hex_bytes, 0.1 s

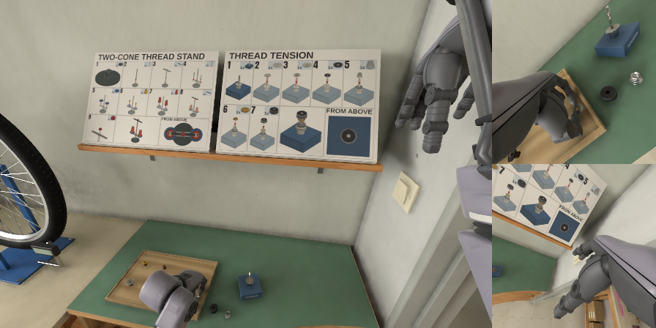R 239 77 273, 0 100 0, 43 0 90, 96, tips 15 -12 123, 26 105 124, 5 106 125, -16 106 122, -40 102 103. L -164 682 412, -1 100 1, -29 0 -96, 8, tips 16 -30 108, 22 -61 109, 5 -45 64, -12 -42 57, -28 -39 52. Base. Head 25 25. Camera 688, 0 42 91, 100 0 0

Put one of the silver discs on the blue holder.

8008008008008008000008008008008008008008008008008008008008008008007FD7F97E3800800800FFF800800800800800800800800800800800800800800800800800800800800
